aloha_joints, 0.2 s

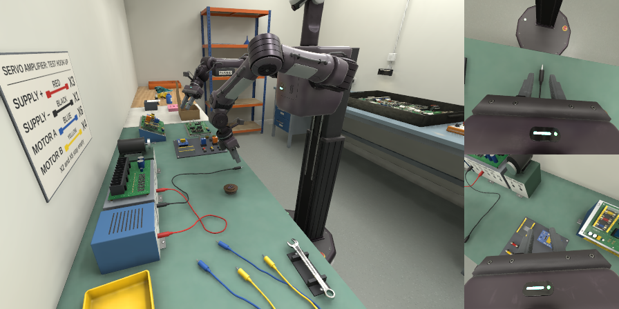R joints 86 84 -84 108 -51 7 82, 554 -325 225, 55 39 -74, 58 -82 0, 32. L joints 104 9 -129 94 -52 35 1, 376 26 58, -39 -4 -92, -11 99 1, 32. Torso joints 728. Base. Camera 662 891 505, -27 -87 -43, -96 29 0
[1.822, 0.154, -2.249, 1.647, -0.916, 0.602, 0.013, 0.29, 1.504, 1.464, -1.465, 1.889, -0.883, 0.127, 1.428, 0.29, 0.728, 0.000, 0.000, 0.000]

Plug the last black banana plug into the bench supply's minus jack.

[1.815, 0.147, -2.250, 1.643, -0.913, 0.597, 0.011, 0.29, 1.504, 1.464, -1.465, 1.889, -0.882, 0.127, 1.428, 0.29, 0.728, 0.000, 0.000, 0.000]
